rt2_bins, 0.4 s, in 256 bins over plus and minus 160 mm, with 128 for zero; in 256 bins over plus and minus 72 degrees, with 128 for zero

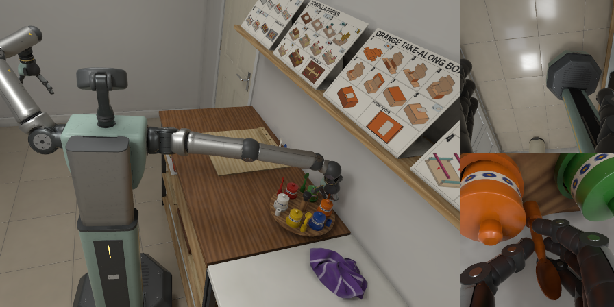R -47 -1001 105, 28 -36 -89, 93 32 17, 7, tips 0 -12 144, 23 4 145, 0 13 147, -23 5 145. L 490 413 319, 0 0 -100, 0 -100 0, 126, tips 0 76 145, 23 -74 147, 0 -74 147, -23 -74 147. Base. Camera -1092 -252 1104, 80 -18 -58, -14 -98 12

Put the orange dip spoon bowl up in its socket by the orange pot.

0 128 128 129 128 128 128 236 128 122 130 128 128 128 128 137 131 128 129 128 128 128 128 128 128 128 0 128 128 128 128 128 128 128 128 128 128 128 128 128 128 128
